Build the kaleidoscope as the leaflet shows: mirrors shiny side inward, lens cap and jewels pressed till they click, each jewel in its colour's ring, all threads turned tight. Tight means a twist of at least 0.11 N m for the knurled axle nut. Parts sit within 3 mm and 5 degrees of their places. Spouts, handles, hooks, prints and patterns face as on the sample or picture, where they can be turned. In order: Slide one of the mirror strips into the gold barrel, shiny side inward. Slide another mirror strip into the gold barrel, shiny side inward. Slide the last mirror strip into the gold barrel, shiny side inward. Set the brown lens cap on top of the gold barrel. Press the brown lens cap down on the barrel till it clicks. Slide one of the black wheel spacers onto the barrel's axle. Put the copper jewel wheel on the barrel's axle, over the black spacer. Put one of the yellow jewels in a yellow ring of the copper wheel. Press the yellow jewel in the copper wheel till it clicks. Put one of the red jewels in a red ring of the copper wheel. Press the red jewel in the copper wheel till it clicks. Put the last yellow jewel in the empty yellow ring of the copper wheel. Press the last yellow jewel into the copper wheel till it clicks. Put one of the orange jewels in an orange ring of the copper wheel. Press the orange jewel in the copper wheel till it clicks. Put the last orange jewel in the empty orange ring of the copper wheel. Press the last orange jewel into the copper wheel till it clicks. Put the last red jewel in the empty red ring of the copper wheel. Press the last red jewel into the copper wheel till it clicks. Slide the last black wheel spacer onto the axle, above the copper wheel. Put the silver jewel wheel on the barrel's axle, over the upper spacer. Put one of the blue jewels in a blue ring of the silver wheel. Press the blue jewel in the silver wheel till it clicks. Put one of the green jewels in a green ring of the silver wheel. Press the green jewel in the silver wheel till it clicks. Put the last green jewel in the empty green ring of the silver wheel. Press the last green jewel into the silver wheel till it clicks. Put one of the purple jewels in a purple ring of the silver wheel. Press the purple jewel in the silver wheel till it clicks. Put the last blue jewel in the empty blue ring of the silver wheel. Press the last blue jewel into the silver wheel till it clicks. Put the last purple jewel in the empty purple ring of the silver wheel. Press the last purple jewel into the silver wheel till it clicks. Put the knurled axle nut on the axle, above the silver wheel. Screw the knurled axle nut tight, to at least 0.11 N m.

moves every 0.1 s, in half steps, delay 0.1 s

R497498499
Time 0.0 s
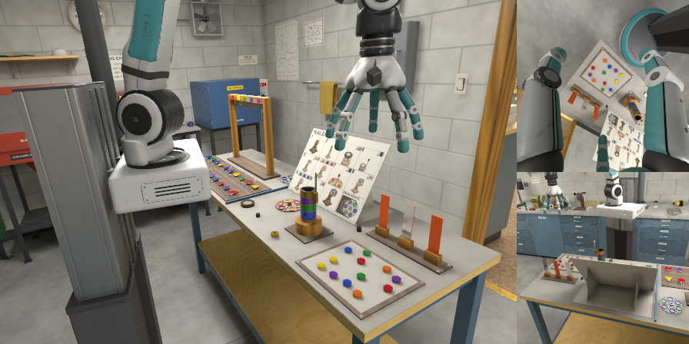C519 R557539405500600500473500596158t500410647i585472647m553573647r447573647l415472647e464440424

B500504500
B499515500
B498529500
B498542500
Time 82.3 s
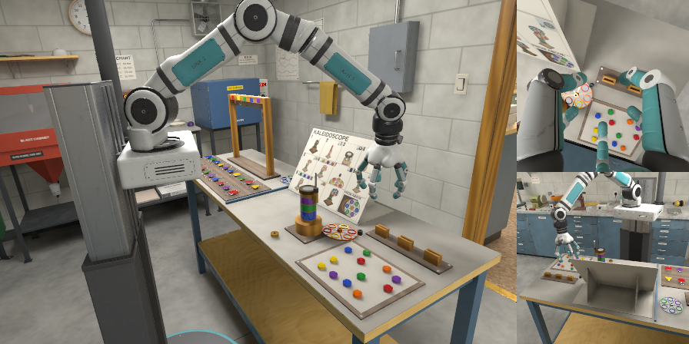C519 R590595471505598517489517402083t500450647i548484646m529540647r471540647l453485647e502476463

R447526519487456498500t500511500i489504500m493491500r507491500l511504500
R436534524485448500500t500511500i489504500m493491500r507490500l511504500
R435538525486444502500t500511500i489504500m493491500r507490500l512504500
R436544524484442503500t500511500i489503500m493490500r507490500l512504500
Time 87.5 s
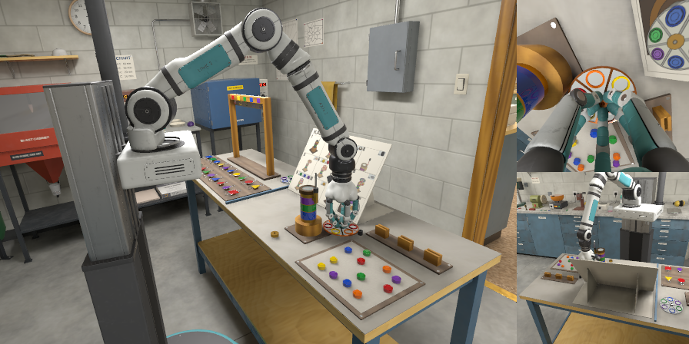C519 R563628480500600499569499428011t500486647i513496647m508512648r492511647l487496647e505481474

hold
hold
hold
R499496498502510499500i492502495m496492495l505503497
R499494498502520499500
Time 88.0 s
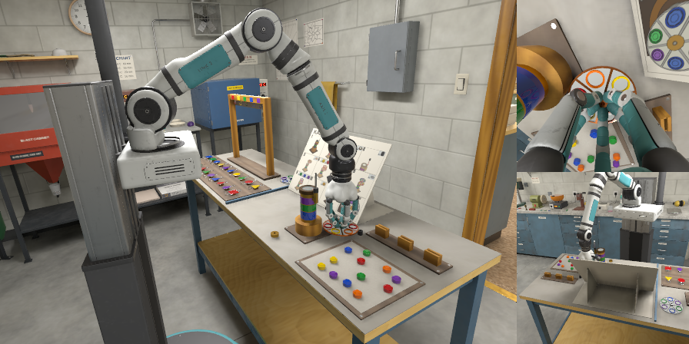C519 R562628480500600499569499428011t500486647i513496647m508512648r492511647l487496647e505481474

R501494497500532500500
R501492497500540500500
R501492497500550500500
R501490497502558499500
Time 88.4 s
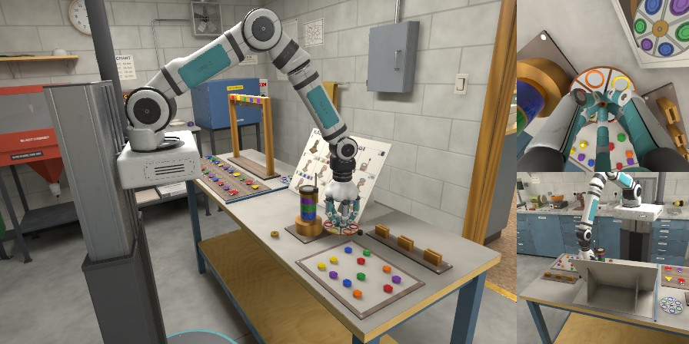C519 R563627480500600499552499415011t500486647i513495647m508511648r492511647l487496647e505481474

R503490495502560499500
R503490495500560500500
R501490497500554500500
R501492497500546500500
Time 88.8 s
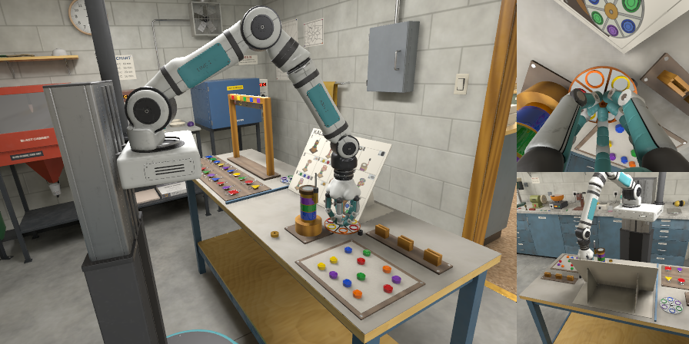C519 R564626479500600500510500401011t500486647i513495647m508511647r492511647l487496647e504480473

R501494496500536500500
R499494498500526500500
R499496498500514500500
Ri493503497l505502498
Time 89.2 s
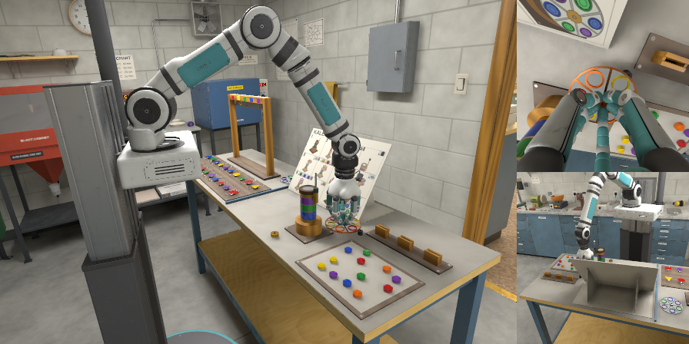C519 R564624479500600500482500402011t500486647i513495647m508511647r492511647l487496647e504479473

hold
hold
R497482499
R497462499
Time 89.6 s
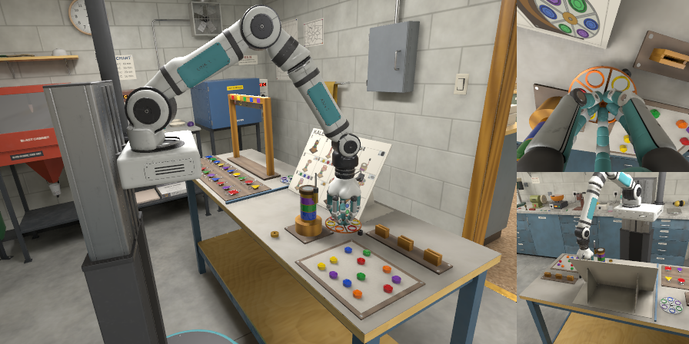C519 R564625479500600500480500402011t500486647i513496648m508511648r492511647l487496647e504480473

R500430500
R497408499
R497392497
R493390492498502501500
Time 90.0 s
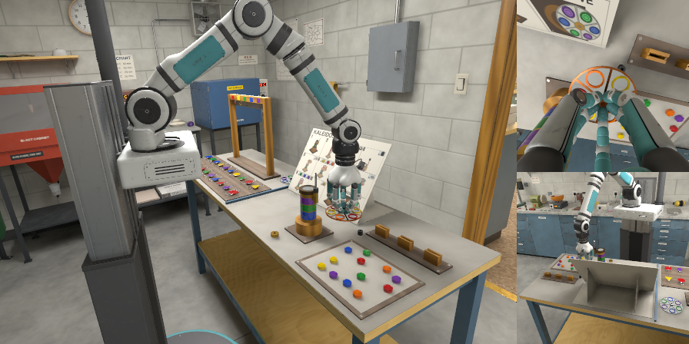C519 R564611479500600500481500402011t500486647i513496648m508511648r492511647l487496647e498471472

R488394475
R478402457
R465418436
R453434425
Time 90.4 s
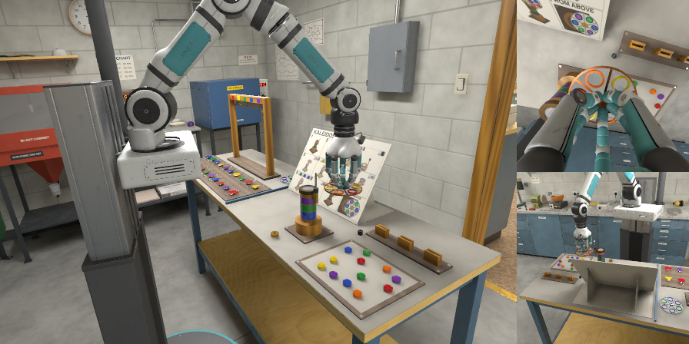C519 R562589474500600499480499402011t500486647i513496648m508511648r492511647l487496647e486458469

R437442434498502501500
R423442457
R412444494
R411448522498500501500
